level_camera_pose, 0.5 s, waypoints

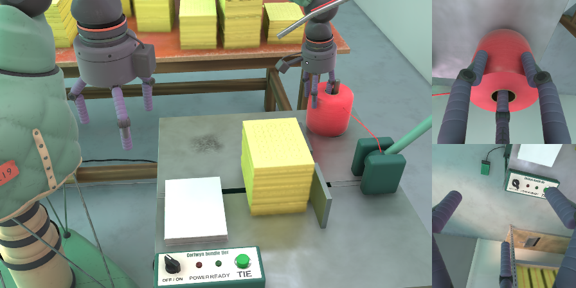R -150 389 536, 0 100 0, 65 0 76, 102. L 254 602 950, 10 100 2, -63 5 77, 48. Camera 705, -1 62 78, 100 1 0
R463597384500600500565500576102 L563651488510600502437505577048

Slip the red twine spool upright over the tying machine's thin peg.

R467609384508600505568491573058 L562645487509600501436505577063
